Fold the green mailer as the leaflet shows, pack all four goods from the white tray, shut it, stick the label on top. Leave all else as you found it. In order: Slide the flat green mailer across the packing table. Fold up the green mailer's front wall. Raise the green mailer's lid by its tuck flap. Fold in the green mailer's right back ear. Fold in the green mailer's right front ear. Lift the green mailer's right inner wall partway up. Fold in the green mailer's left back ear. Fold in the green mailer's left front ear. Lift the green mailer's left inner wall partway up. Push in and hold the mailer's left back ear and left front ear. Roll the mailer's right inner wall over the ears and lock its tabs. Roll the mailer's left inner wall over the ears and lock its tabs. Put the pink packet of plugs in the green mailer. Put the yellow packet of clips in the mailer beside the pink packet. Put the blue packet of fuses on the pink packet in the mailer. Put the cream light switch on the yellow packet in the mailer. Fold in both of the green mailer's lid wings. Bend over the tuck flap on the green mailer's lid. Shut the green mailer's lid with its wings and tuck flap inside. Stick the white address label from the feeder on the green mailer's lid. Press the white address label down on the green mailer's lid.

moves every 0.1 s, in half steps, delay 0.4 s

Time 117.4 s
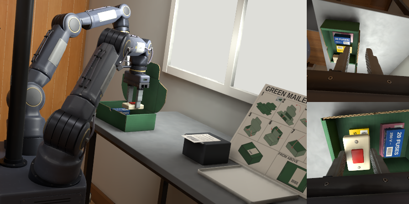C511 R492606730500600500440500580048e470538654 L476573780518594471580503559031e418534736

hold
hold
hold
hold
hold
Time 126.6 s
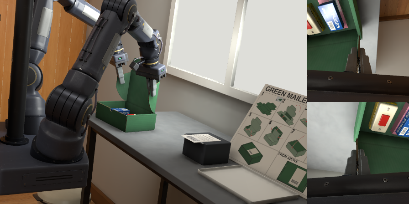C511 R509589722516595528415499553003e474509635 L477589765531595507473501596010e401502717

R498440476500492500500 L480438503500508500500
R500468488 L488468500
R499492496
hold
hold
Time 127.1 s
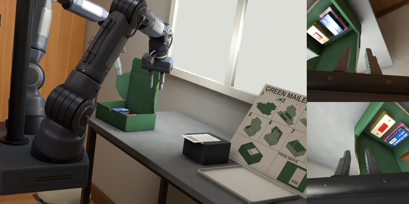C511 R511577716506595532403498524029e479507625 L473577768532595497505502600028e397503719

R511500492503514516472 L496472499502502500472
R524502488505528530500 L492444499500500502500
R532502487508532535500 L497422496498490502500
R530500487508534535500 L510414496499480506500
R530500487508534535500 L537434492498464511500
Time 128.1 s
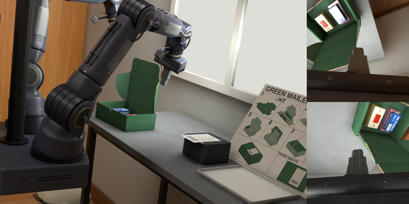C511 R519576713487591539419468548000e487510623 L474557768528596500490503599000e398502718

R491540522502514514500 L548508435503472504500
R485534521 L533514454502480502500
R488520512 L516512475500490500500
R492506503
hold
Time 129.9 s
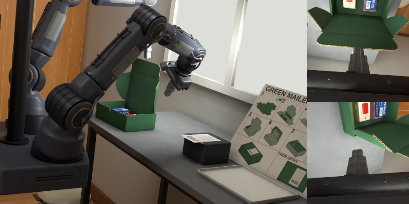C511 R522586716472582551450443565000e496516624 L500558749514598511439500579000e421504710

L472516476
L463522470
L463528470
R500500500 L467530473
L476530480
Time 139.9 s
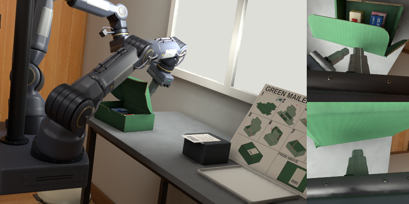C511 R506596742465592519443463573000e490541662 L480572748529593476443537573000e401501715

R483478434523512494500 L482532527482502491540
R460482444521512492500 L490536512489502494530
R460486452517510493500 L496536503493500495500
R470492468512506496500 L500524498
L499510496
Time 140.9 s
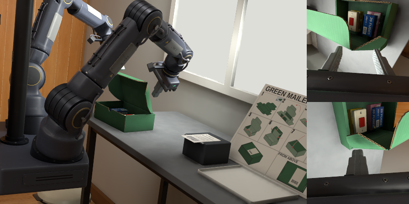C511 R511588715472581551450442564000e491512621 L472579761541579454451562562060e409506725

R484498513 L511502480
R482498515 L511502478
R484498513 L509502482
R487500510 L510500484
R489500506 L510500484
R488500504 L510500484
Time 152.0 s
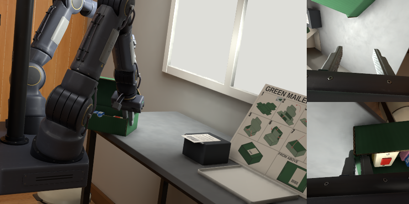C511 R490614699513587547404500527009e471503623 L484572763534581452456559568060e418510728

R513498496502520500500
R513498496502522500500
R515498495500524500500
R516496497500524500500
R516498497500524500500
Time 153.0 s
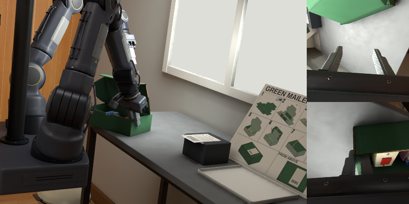C511 R497614699527587540417500556009e458503630 L484572763534581452456559568060e418510728

R511498502500522500500
R509498503500520500500
R509498503500518500500
R506498501500514500500
R504498501500512500500
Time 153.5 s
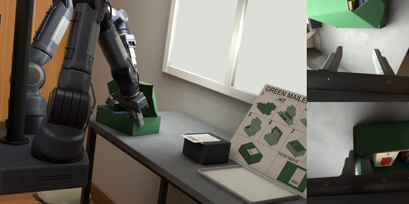C511 R501614700536587533432500574009e449505637 L484572763534581452456559568060e418510728

R502500500500508500500
R502500498500504500521
hold
hold
hold
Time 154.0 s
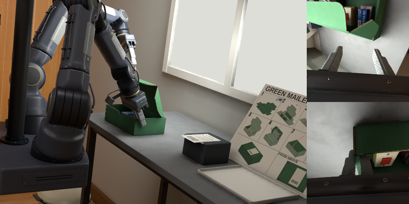C511 R503614701540588527444500583009e444507642 L484572763534581452456559568060e418510728

hold
hold
hold
hold
R490474491 L499500494498500498500
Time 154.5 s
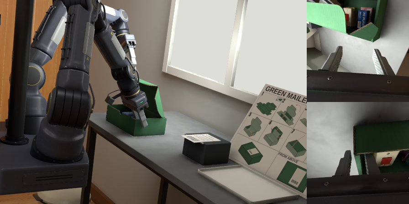C511 R503614701540588526446500584030e444507643 L484572763534581452456559568060e418510728

R483450483500498500500 L500504490495500497500
R492442461503498504500 L500508486495500495500
R513446441504498512470 L501510484495500495500
R537458431508496521500 L503510483493500495500
R556468434511496529500e601482400 L503512483491498495500
R563470465514494538500e597500435 L501514482491498495500
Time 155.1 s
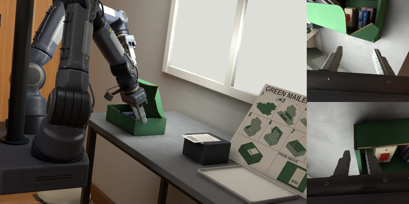C511 R501609699540588526445500584030e442505638 L484573762535580451457561567060e418510728

R561466504518492546500e591514475 L499512482491500493500
R561460526522490549500e593526501 L499512484491500493500
R558460535524488549500 L502512486493498495500
R540464546521490543500 L500510486495498495500
R518470558518492534500 L500508486493500495500
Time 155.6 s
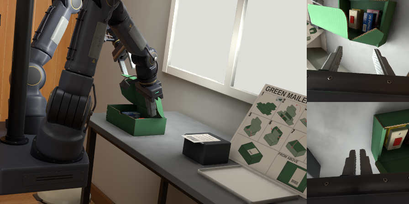C511 R512598685519592535445481581000e462499614 L485576758539574446459567562060e417510729

R491482558509496519500 L498506488493500497500
R478494548503498508500 L498506490495500497500
R479498530 L499502492
R491500508 L499500496
hold
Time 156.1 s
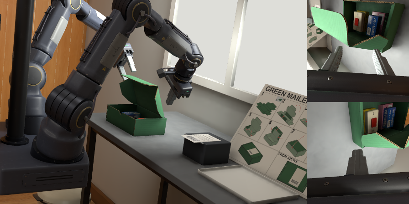C511 R524589696479583552453445569000e483507619 L485580755544568441463573557060e416511730

hold
R500498498
hold
R494500503 L501498496
R487500510 L508496487
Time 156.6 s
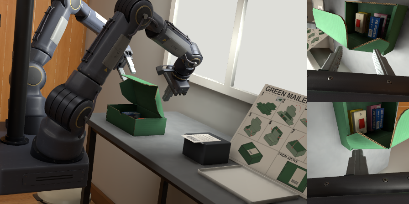C511 R521588703475582552455442568000e484508622 L485581753544566440464575555060e416511730

R482500515 L513496480
R484498515 L511498478
R486498512 L507500481
R489500508 L503500481
R491500506 L503500483
R491500506 L504498485
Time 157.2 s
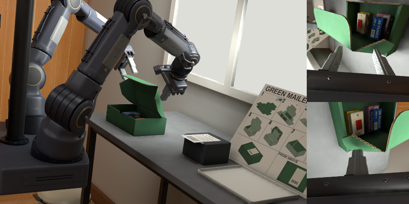C511 R518588706475582552455443568000e483508623 L487581751544566440464575555060e416511729

R491500506 L504498487500500502500
R492500503 L504498489503500504500
R490500504502502498500 L504502487505500503500
R488502502505504495500 L500504486507500503500
R483506497507506493500 L493508481507500503500
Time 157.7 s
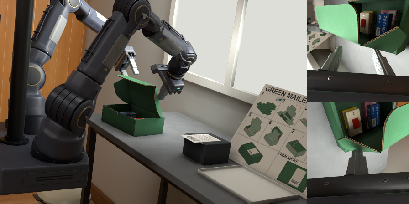C511 R516588709476582552455443568000e482508624 L488581747544567440463575556061e416510728

R478512491 L491512479507500505500
R474518488502502498500 L488516476509500507500
R474526488502502498500 L488522476511500508500
R472532488500500498500 L488524476516500512500
R470536489498498498500 L490524475518500513500
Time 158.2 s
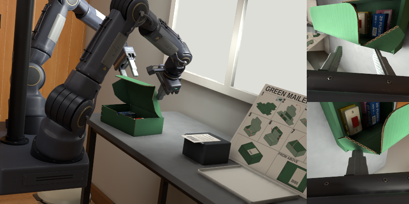C511 R515589708481581556455443568000e480507622 L487582746541573445460569560061e414508726

R472536492 L494520479514502510500
L496510490507500505500
R496500499 L496500499
hold
hold
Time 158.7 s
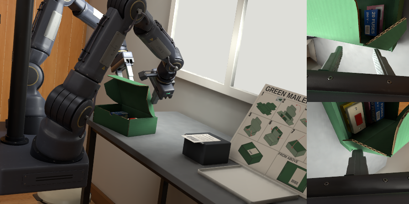C511 R510594705484580558455442568000e479505618 L484589741533584457453554570060e411505721

hold
R518498477 L497490519
R537500453 L493480544500500500540
R537504431495498497500e502496475 L486474563495500497500e521512519
R519508420489494492500 L478472575491502493500
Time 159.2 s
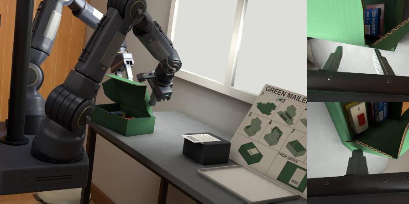C511 R509595705484581557454443568000e479505619 L483589741532585458452552571060e411504720

R473516419480486487500 L466472577480502487500
R431526426473482482540 L457476570473502482500
R409530442470484479540 L459482557473502484500
R402534457472488476540 L469486544478502487500
R405538487476500476540 L484492523489502492500
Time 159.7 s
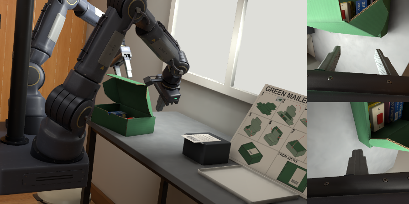C511 R515596690486584552450449570000e479504613 L480583756534582454455558568075e414507724

R409540515481512473540
R408542529483518472540e395498578
R409538535486518474534e375510590
R417534548488514478500e377524587
R423530563491512483500
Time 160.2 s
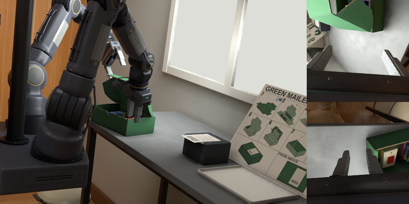C511 R491606680501596529437478575039e464499609 L472580768542567439464574557100e416515736

R442522577
R457514584500502498500 L500498498
R472508574
R477506558
R496502535
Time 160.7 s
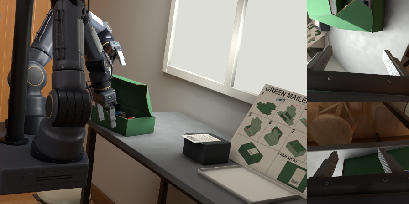C511 R469615694524596516445500584080e433503631 L472580768542567439463574557100e416515736

R516498522
R525498514
R524498512
R522498513
R522498513
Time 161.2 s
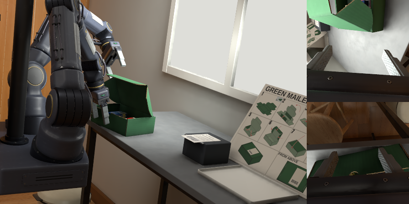C511 R464617710525596515446500584080e428511644 L472580768542568439463574557100e416515736

R525498514
R525498514
R524500512
R522500513
R522498513
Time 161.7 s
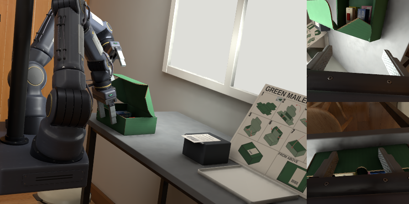C511 R471617714525596516446500584080e433512648 L472580768542568439463574557100e416515736

R520496511
R503492491
R485484468502500500460
R491476445505498505460
R515472429508498511460
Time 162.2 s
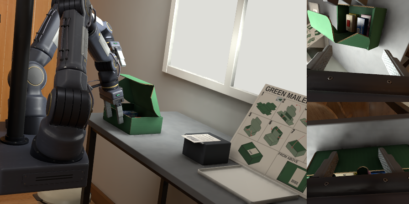C511 R477617718524596516446500584080e437514651 L472580768542568439463574557100e416515736

R538472423511500516500
R552470421513500518460 L501498496
R556470420513498518460 L502500489
R558470422513498520460 L505500481
R563466429516498522500 L508500472502500502500
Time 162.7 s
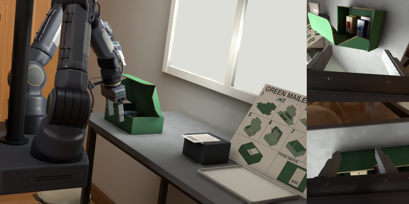C511 R479612706519596520445493583061e441507641 L472580768542568439463574557100e416515736

R571462440516498524500e566500422 L511502468
R578460471517496528500 L513502465502500502500
R581458509519492531500 L511502468502500502500
R583458527520492533500 L511502470502500502500
R572462533519492527500 L510500472502500502500
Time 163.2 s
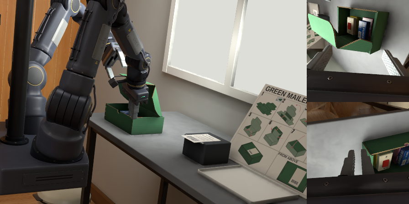C511 R495604686500594534447471580005e463500615 L473581764541568440463573557100e415513734

R541472540513496518500 L506500477502500502500
R507484541506498509500 L503500481
R494492527503498504500 L500498488
L499498494
hold
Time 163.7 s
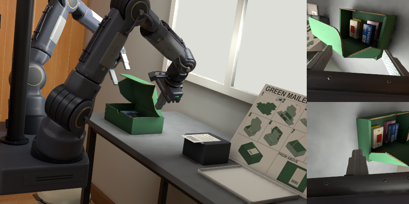C511 R516593690473584548454445570000e481505613 L477582756540570441462571559100e414510730

hold
R488502512500502500500 L501502494504500501500
R478502524 L504504487507500503500
R478502524 L507502483507500503500
R486500516 L509500482
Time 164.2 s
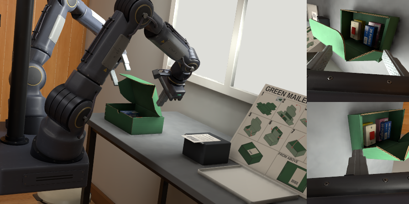C511 R516592695470582549455443568000e484507617 L477582754540570441462571559100e413509729

R490500512 L508500485502500502500
R489498510 L506498487
R491498508 L504498487
R493500505 L502498489498500498500
R496500503 L501498492
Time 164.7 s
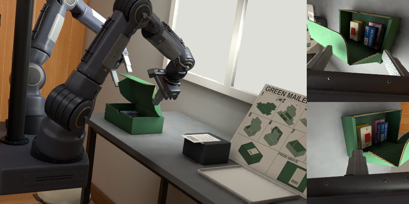C511 R512592700470582549456443569000e483507619 L479583751539573444460568562100e412508727

L501500496500500500500
hold
L500498498
hold
R497498505 L501498494500500498500
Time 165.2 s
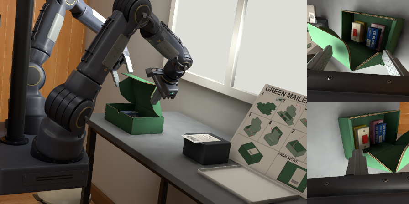C511 R510593702470582549456443569000e483507620 L480583749539573444460568561100e412508726

R494498511 L504498489498500498500
R490500514 L508498485498500498500
R488500514 L509498482498500498500
R488500514 L509496482
R488498514 L509498482
R490498512 L508498485
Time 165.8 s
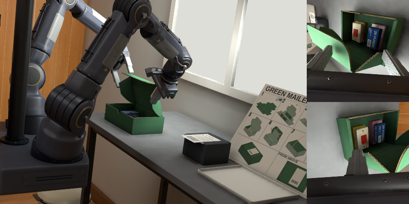C511 R510592704470582549456443569000e483507621 L481583748539573443460569561100e412507726

R491500510 L506498487
hold
hold
hold
R500498498500498500500 L501504494511498506500
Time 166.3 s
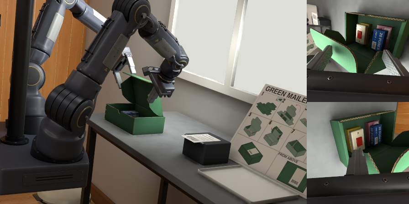C511 R507592708470582549456443569000e482508623 L483582744539572443461569560100e412507725

R500500498 L502510489520498513500
R497504496 L500512488520498513500
R495508497 L496512490514500510500
R493510495 L494514491507500505500e506496489
R491514493 L492518491
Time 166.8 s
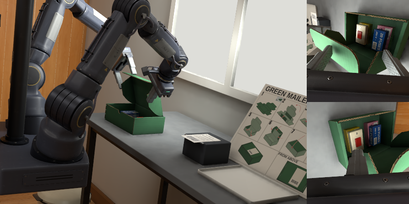C511 R506593708470582549455443569000e482508624 L484583743538574445459567562100e412506724

R489518492 L490520491500500500500
R489520492 L491520493498498498500
R489522494e499502506 L491522493498498498500
R493520493e499502506 L489522496498500498500
R498518486 L486524498498500498500
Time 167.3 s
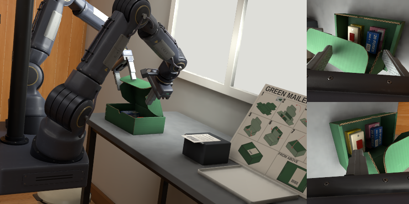C511 R505595707470582549455443569000e482508624 L483586741533582454455557569100e411504720

R505514481 L482526499496498499500
R519500479498498500500 L479524497
R536486482494496501500 L481522495
R548476494490496500500 L485518494
R552476510486496498500 L489516494
